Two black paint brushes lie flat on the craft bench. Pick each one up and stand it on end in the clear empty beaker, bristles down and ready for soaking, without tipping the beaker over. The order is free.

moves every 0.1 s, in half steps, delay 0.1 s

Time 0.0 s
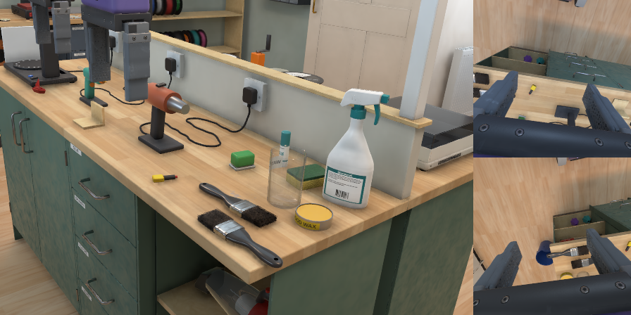C523 R464545416500600500437500578094e398475382 L412551504500600500437500578094e339477494

hold
R500504500 L500504500
R500518500e500518500 L500518500e500518500
R500534500e500536500 L500534500e500536500
R500546500e500544500 L500546500e500544500
R500552500e502542501 L500552500e502542501
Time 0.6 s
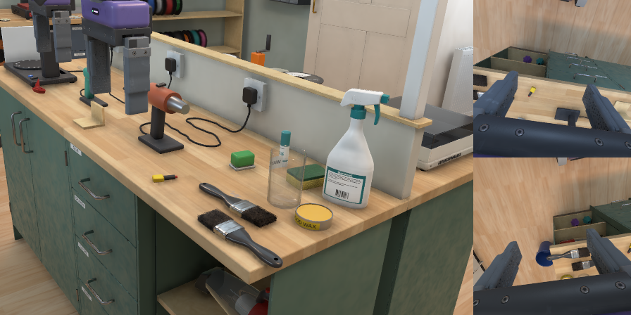C523 R464550416500600500437500578094e398479382 L412556504500600500437500578094e339481494

R500546500e500540500 L500546500e502540501
R500538500e500540500 L500538500e500540500
R500540500e500540500 L500540500e500540500
R500540500e500540500 L500540500e500540500
R500530500e498540499 L500532500e498540499
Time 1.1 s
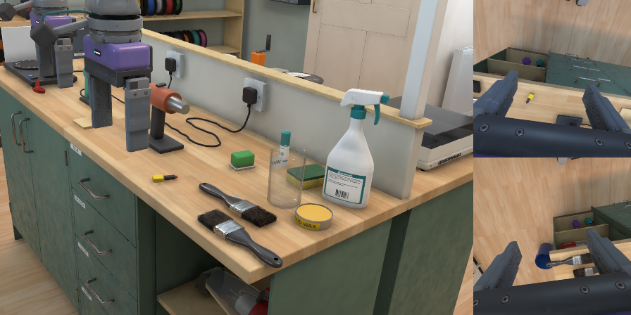C523 R463563416500600500437500578094e398490382 L412569504500600500437500578094e339493494

R500516500e498530499 L500516500e498530499
hold
hold
hold
hold
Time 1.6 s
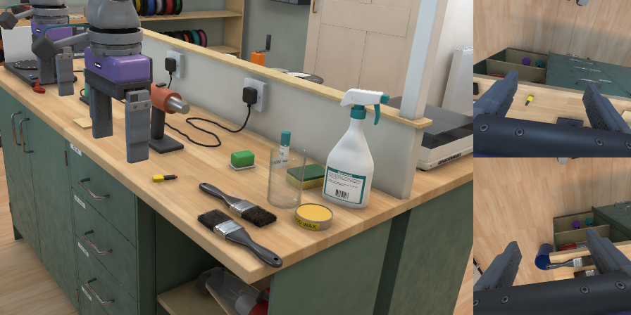C523 R464566416500600500437500578094e397496382 L412572504500600500437500578094e339499494

R501502505500500500495
R507508527500498500500
R513516552500494500490
R520524575499486497500
R523528589500478496495
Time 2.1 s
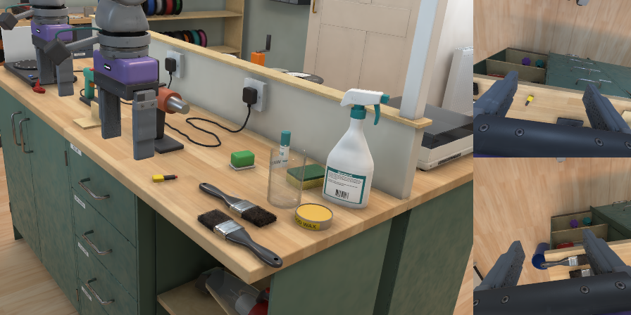C523 R466569426501600500433501574084e403498386 L412572504500600500437500578094e339499494

R526530593500472496500
R526532595500470496495
R526534595500468493500
R526536595500466493495
R525536594501466494500
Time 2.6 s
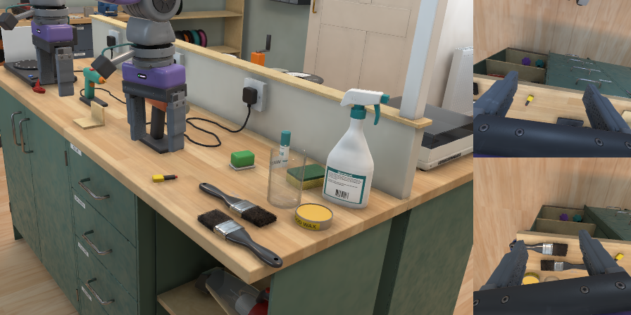C523 R473578452505600500414505551069e417505401 L412572504500600500437500578094e339499494

R526538593501466494496
R526540588500464493500
R525540585500462493495
R523540582501464494500
R524542576501464494495
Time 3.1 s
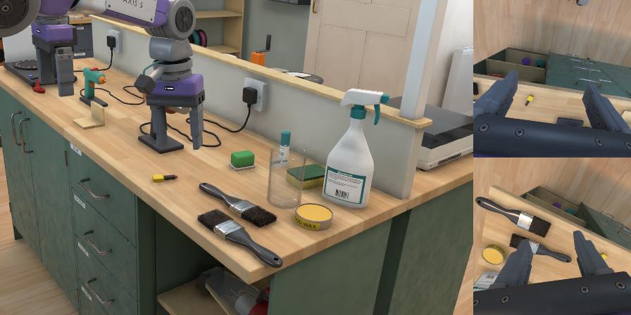C523 R480588474510599502403509522060e426514415 L412572504500600500437500578094e339499494

R522542572500464493500
R520542568500464493495
R520542564500464493500
R520542556501464494496
R517544553501464494500
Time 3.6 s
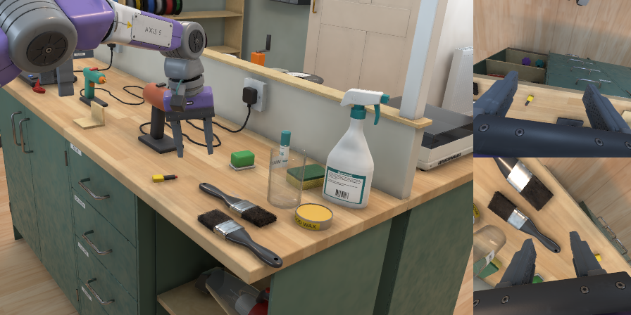C523 R486601495514599507402515485046e432531432 L412572504500600500437500578094e339499494

R518544548501464491500
R517544545500464493500
R516544540501464494500
R514548534501464494500
R513546529500464493500
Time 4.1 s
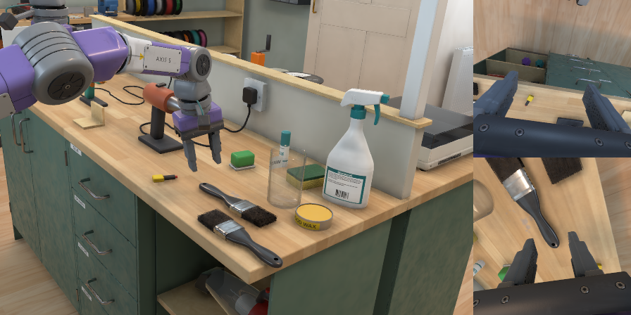C523 R490612506517598512413520455046e434543440 L412572504500600500437500578094e339499494

R512542523500466493500
R510538518500472496500
R509536512500480496500
R508532510499488497500
R504520505501494498500
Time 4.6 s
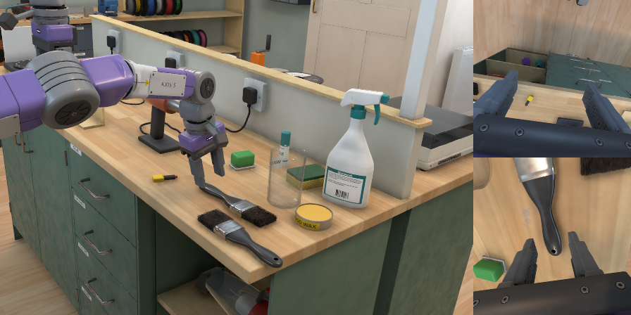C523 R493623511518597516429524434046e435554444 L412572504500600500437500578094e339499494

hold
R501498498500500500500 L500500500
hold
hold
R500500500500500500492
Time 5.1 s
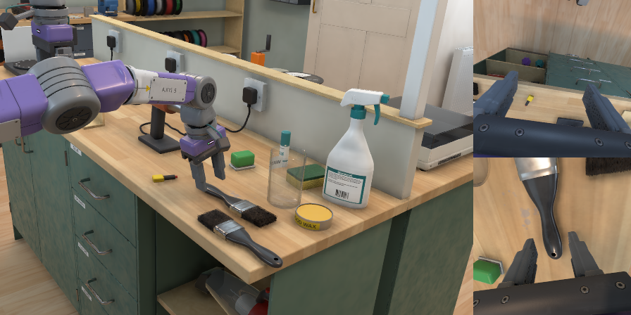C523 R493625511517597517430524433046e435557445 L412572504500600500437500578094e339499494

hold
hold
hold
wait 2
R502502501
R502516504
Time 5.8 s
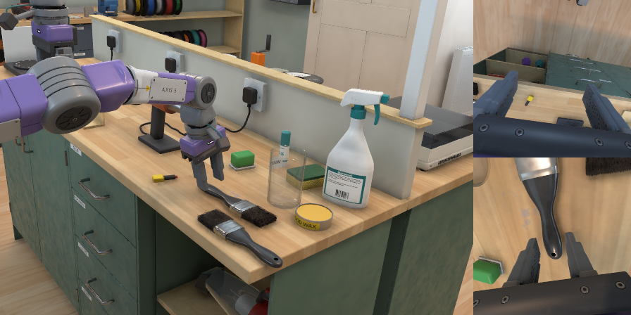C523 R493625511517597517430524433038e435557445 L412572504500600500437500578094e339499494

R505530508
R506532506
R504522505501502498500
R502512501
R500506500500500500500
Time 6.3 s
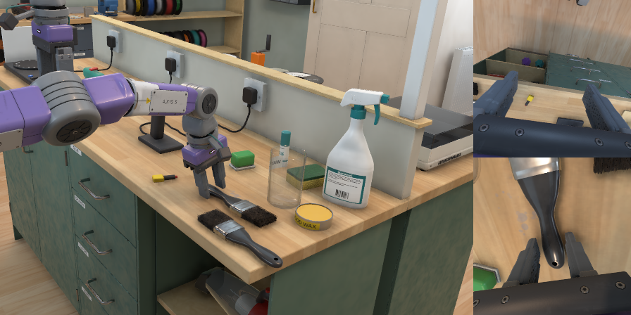C523 R494630513518597517430525434038e434563448 L412572504500600500437500578094e339499494

hold
hold
R500506500500500500462
hold
hold
hold
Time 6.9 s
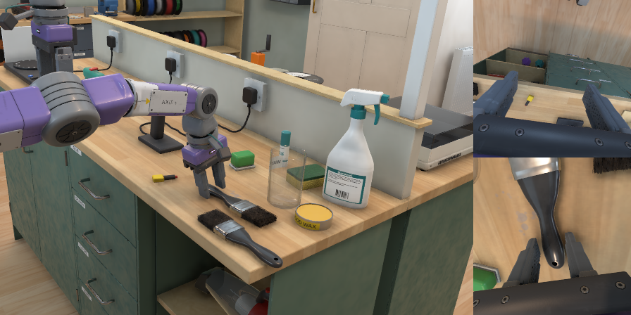C523 R494630513518597517429524433032e434564448 L412572504500600500437500578094e339499494

hold
hold
hold
hold
hold
R496522495496500502531
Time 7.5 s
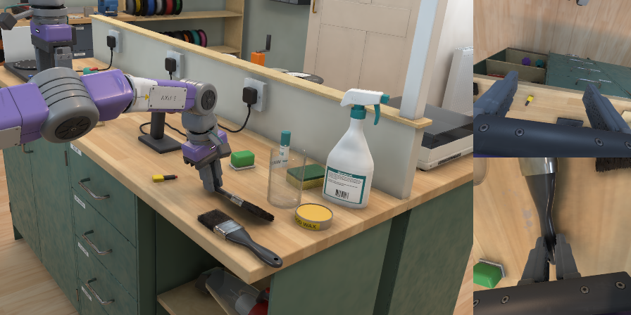C523 R495628513519596518430527434015e434562447 L412572504500600500437500578094e339499494

R496516495
R495510492
R494504491
R494496494
R497486498
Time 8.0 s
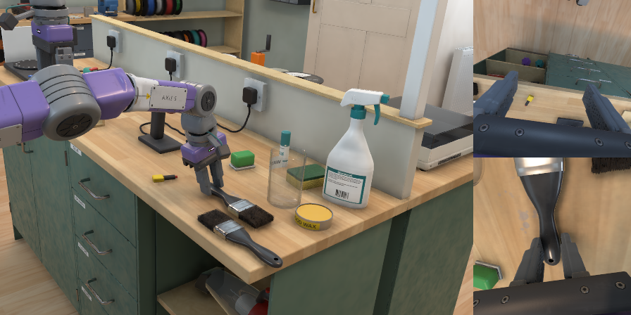C523 R494628512518597517430525434042e435559446 L412572504500600500437500578094e339499494

R498490499
hold
hold
hold
R500500500500500500489
hold
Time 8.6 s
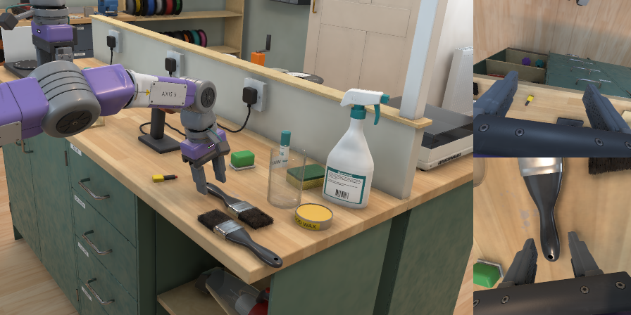C523 R494627512518597517430525434046e435559446 L412572504500600500437500578094e339499494

hold
hold
R500502500
R503508502500508500500
R507514504500516500500
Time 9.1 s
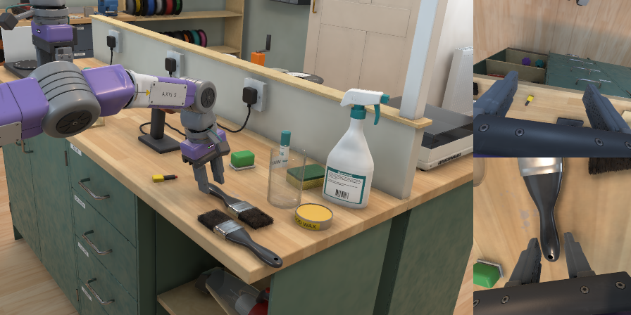C523 R494628512519597516428525435035e434560447 L412572504500600500437500578094e339499494

R507514504501514498500
R505514503501508498500
R503508502
R502506501
R498502499499496502500
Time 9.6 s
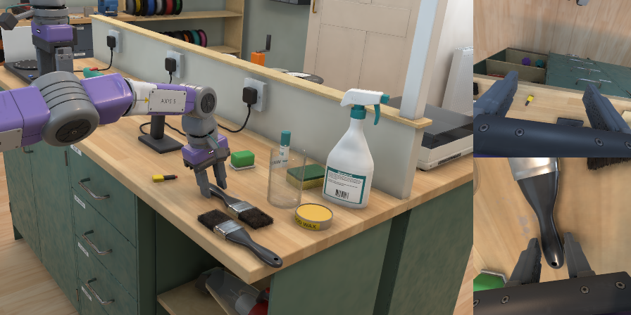C523 R495630513520597516424526441035e433564449 L412572504500600500437500578094e339499494

R493504496498490503500
R489504491497484505500
R484504483494480506500
R484504481491474506500
R482506480490472508500
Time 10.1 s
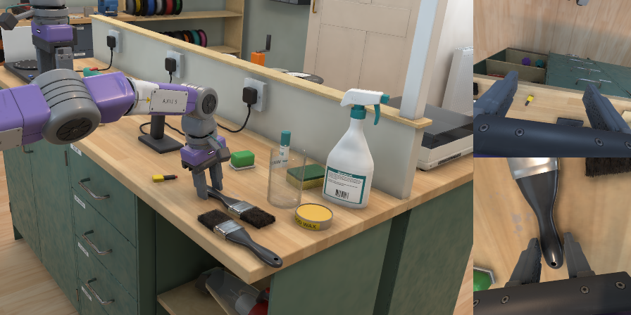C523 R492631510515598515432521430035e434562447 L412572504500600500437500578094e339499494

R485506479490474508500
R485506479490474508500
R488504481492480505500
R492504486493486503500
R496504491496492502500
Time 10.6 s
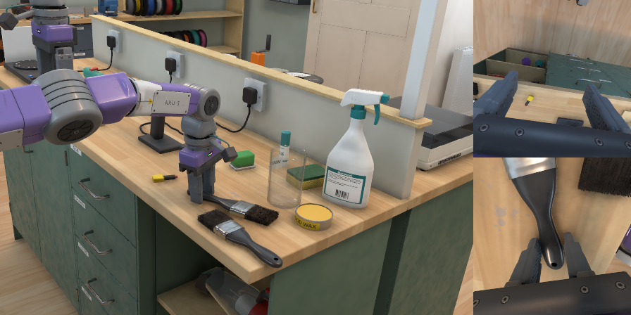C523 R489631506506599509448511415035e435562445 L412572504500600500437500578094e339499494

R499502497
hold
R501502498
R501502498500500500465
hold
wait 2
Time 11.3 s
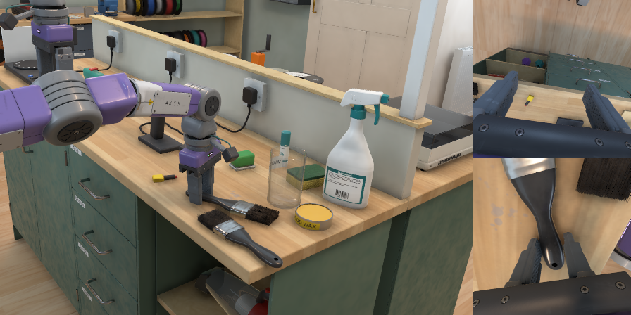C523 R488631505505600509450510414035e436562445 L412572504500600500437500578094e339499494

hold
hold
R502498501
R501478498
R499454497503502499500
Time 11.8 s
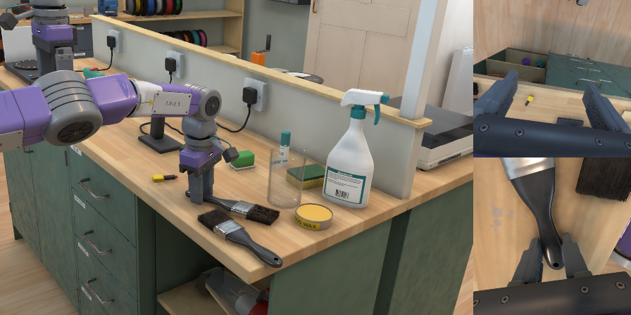C523 R488631505504600508450509414030e436562445 L412572504500600500437500578094e339499494

R500432496509508501500
R505420496515514502500
R509420496523518505500
R510426499527522505500
R513430498529524506500
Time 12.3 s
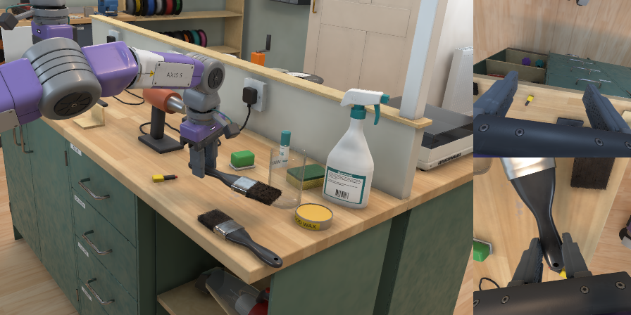C523 R490612504504597522440520422030e438548437 L412572504500600500437500578094e339499494

R515430498529524506500
R520432498529524506500
R523434500530524504500
R526436499530524504500
R527438498529522506500
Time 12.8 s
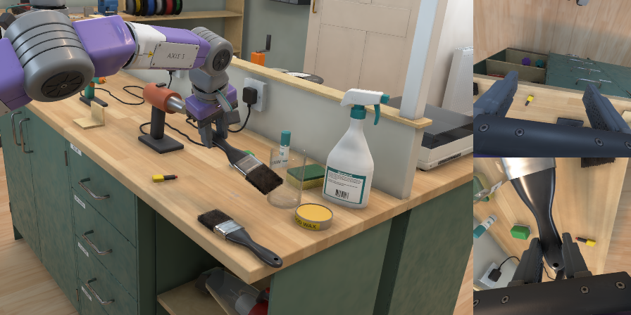C523 R495593504508588547423535447030e439536422 L412572504500600500437500578094e339499494

R527440498527522505500e506488459
R531440500527524505500e502490462
R532442498530524504500
R533444499530524504500
R535448500529524506500
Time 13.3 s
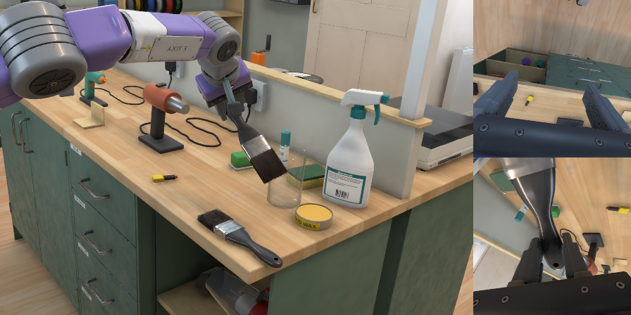C523 R504575503518571569412542480030e440532410 L412572504500600500437500578094e339499494

R535450500529524506500
R536454498528524503500
R537454501528524503500
R537456501529524506500
R536460503529524506500
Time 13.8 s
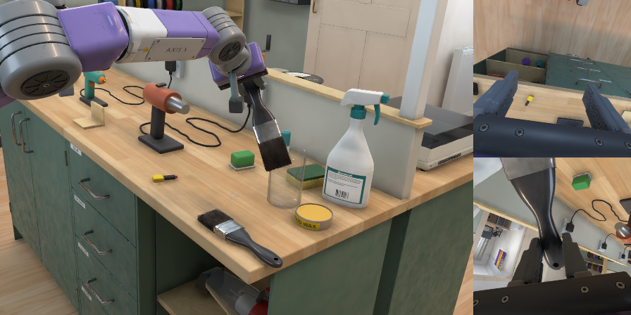C523 R513563503531553579409540509030e440531406 L412572504500600500437500578094e339499494

R538464502530524504500
R538466502530524504500
R537470504528524503500
R536474506527524505500
R534478506529524506500
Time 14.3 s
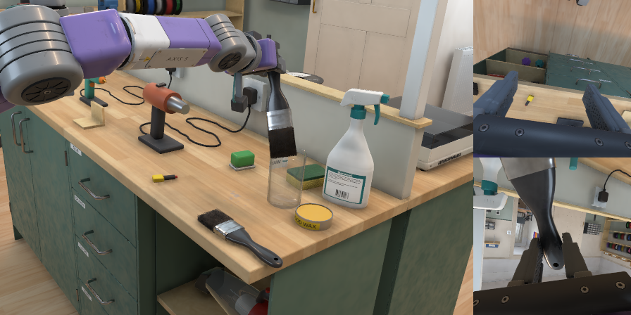C523 R524554504547532582413529539030e441532404 L412572504500600500437500578094e339499494

R534480506530524504500
R533484508530524504500
R530486511529524506500
R528492512526522504500
R524496510524520503500
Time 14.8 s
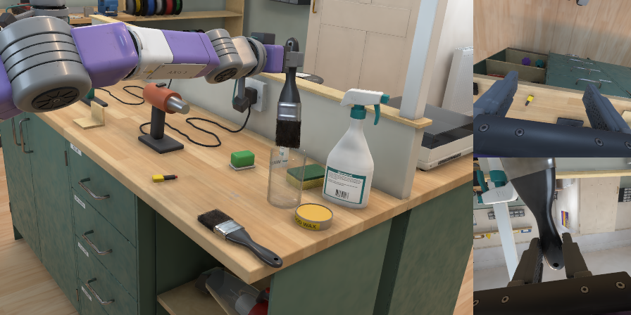C523 R533549507566511574425508565030e443537409 L412572504500600500437500578094e339499494

R523502512520516502500
R519504514512512503500
R513502510506506501500
hold
hold
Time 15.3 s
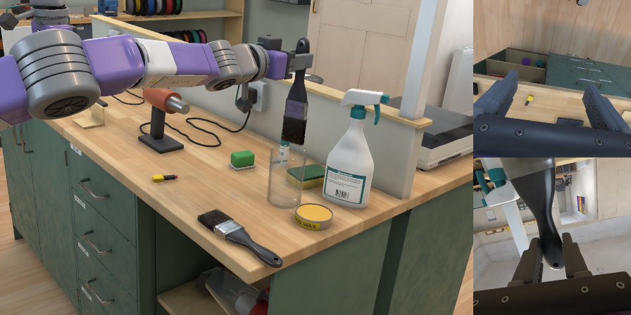C523 R538550509572505569431499572030e444541415 L412572504500600500437500578094e339499494

R498500499
hold
R499502502
R500518500503500502500
R500538500504500505500
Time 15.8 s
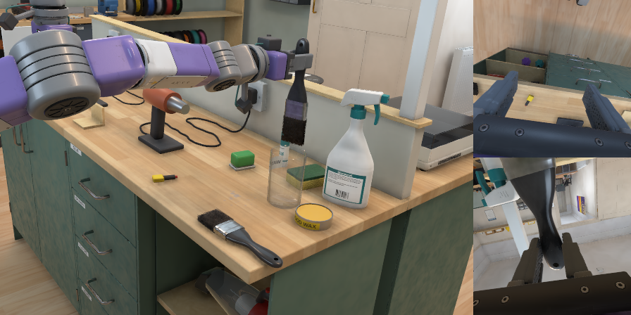C523 R537551509572504569431498572030e444542414 L412572504500600500437500578094e339499494

R502556504501500505500
R505568508498500503500
R508576510496500502500
R509578508495500504500
R508574510497500505500
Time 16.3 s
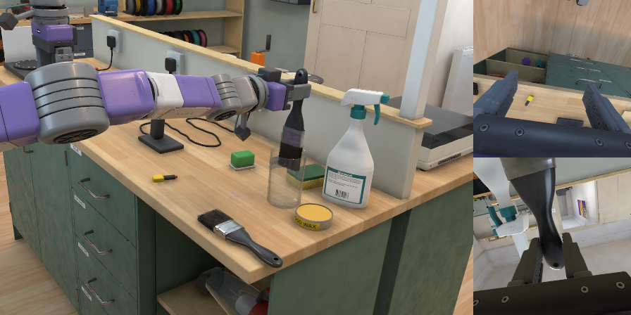C523 R539570511572509569431497572030e447553416 L412572504500600500437500578094e339499494

R506568509495500504500
R505558508
R503546507498500503500
R505534503
R502522504
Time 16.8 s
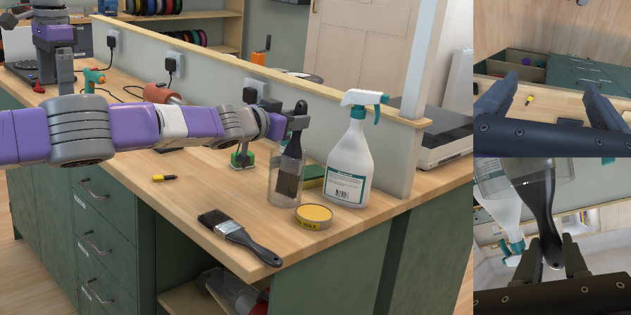C523 R541585513572512569431496573030e448563419 L412572504500600500437500578094e339499494

R499510502498500499500
R500502500
hold
hold
R500502500500500500516
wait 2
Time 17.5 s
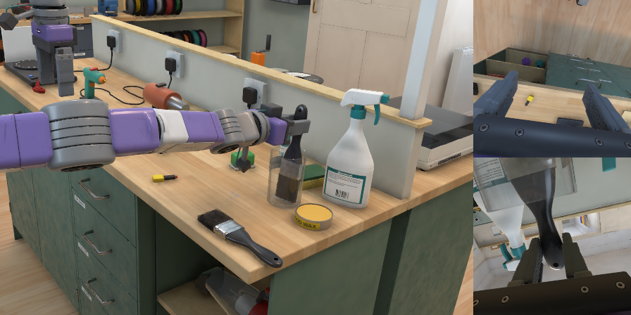C523 R541586513572513568431497573030e448564420 L412572504500600500437500578094e339499494

hold
hold
hold
R490496489
R472494469
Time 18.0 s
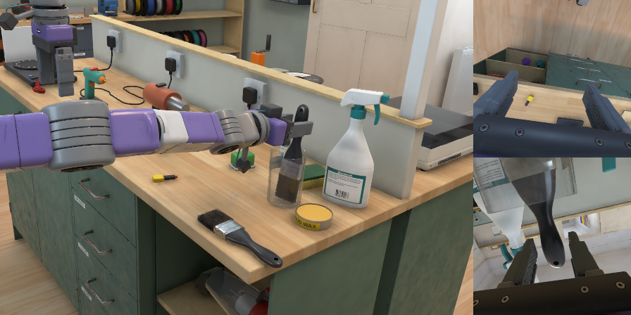C523 R540586513572513569431497573046e448564420 L412572504500600500437500578094e339499494

R460494450501504505500e507450430
R460498443502510515500e498438438
R464502443502518524500e487426459
R472506446502522527500e480424479
R477510449503522530500e478434489
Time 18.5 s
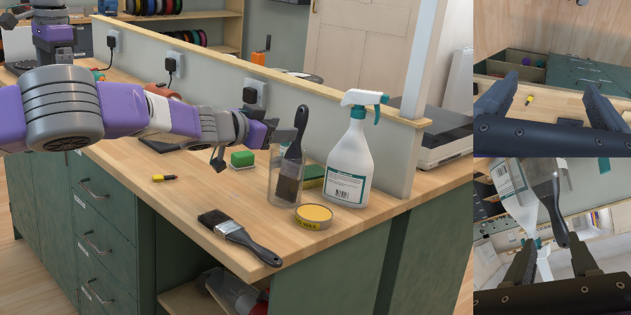C523 R530586499576521561440487579046e448549405 L412572504500600500437500578094e339499494

R482512449503524530500e478442494
R483512450503524530500e479448496
R485512451503522530500
R487516452503522530500
R489516453501522529500
